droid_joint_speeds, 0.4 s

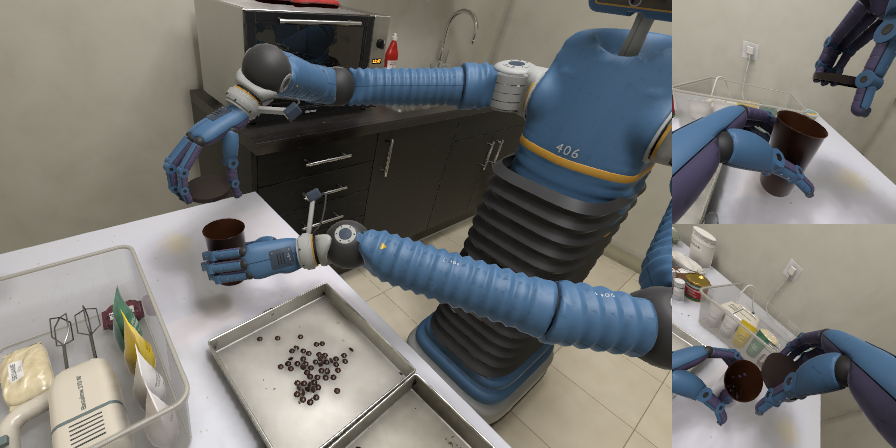R joints 87 41 -67 85 -123 67 -137, 949 -247 227, 14 13 -98, 99 2 14, 78, tips 15 4 146, 23 96 142, 6 98 142, -11 95 137. L joints 79 16 -83 77 12 -31 128, 950 -210 112, 29 -83 -48, -96 -23 -18, 72, tips 14 3 143, 23 -86 143, 6 -83 143, -11 -81 138. Torso joints 269. Camera 1140 317 570, -53 -63 -57, -80 59 10

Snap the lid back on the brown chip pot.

[-0.07, -0.08, -0.07, -0.18, 0.12, 0.06, -0.10, 0.45, 0.003, -0.001, -0.001, 0.000, -0.002, -0.002, 0.000, 0.000, 0.000, 0.000, 0.000, 0.000, -0.30, -0.21, 0.23, -0.28, -0.38, 0.25, 0.18, 0.51, 0.000, 0.000, 0.000, 0.000, 0.000, 0.000, 0.000, 0.000, 0.000, 0.000, 0.000, 0.000, -0.001]
